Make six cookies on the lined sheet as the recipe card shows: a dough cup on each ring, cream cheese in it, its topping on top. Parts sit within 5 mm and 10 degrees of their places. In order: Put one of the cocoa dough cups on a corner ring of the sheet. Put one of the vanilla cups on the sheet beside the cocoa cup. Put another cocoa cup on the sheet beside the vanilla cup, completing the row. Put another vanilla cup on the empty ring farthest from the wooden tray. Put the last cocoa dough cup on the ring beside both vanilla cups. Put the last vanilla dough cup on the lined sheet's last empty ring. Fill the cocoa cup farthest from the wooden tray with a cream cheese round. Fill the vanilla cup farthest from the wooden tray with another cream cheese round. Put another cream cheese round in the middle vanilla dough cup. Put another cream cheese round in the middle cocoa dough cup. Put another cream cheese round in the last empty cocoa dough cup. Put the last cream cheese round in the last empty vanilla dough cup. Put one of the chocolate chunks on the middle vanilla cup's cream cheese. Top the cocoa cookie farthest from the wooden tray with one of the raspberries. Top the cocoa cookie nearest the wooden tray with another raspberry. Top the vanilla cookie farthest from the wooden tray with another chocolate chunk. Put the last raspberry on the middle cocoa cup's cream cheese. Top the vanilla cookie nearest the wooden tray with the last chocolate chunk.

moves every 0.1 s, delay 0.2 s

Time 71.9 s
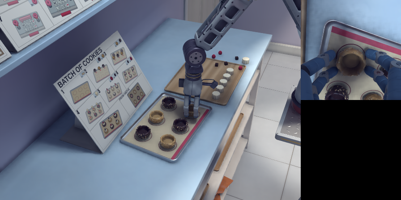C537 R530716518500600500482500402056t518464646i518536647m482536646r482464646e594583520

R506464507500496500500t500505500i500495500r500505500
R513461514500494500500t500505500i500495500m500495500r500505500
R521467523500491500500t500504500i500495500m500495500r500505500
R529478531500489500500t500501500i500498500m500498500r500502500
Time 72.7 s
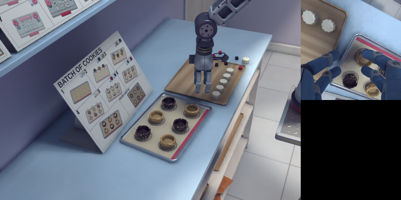C537 R543697532499600500500500400035t518474646i518525646m482525646r482475646e617572526

R518518520501494499500r500499500
R509516510501496500500t500498501
R503511503
R501505500
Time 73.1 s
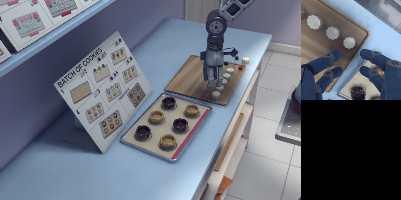C537 R553702543500600500511500401036t518474646i518526646m482526646r482474646e617572529

R500502500
hold
hold
R499508499
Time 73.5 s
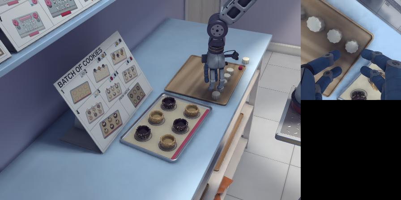C537 R553704543500600500512500401037t518473647i518526646m482526646r482474646e617572529

R499517498
R499525498
R500526499
R500522500
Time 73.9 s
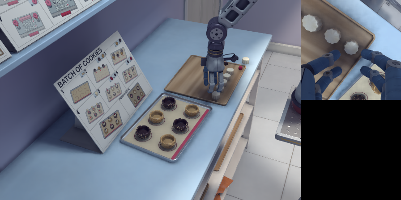C537 R553710542500600500512500401037t518473647i518526646m482526646r482474646e612574530

R500514500t500502500i500499500m500499500r500501500
R500506500t500506500i500496500m500496500r500505500
R500503500t500509500i500492500m500492500r500508500
R500501500i500490500m500490500r500510500
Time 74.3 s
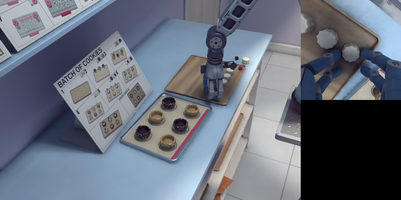C537 R553717542500600500512500401033t518476647i518525646m482525646r482475646e606576531

Rt500500499i500501500m500494500r500505500
Rt500499499m500496500r500505500
R500500500t500504499i500496499m500499500r500501500
R500494500i500493499m500498499r500502499
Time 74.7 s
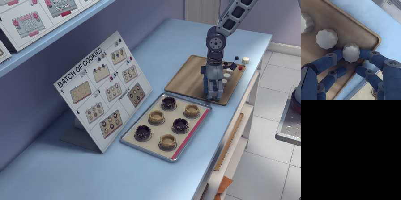C537 R553717542500600500512500401030t518478647i518524647m482517646r482484646e606576531

R500485499t500505499
R497471498i500494499
R492461495
R482458487
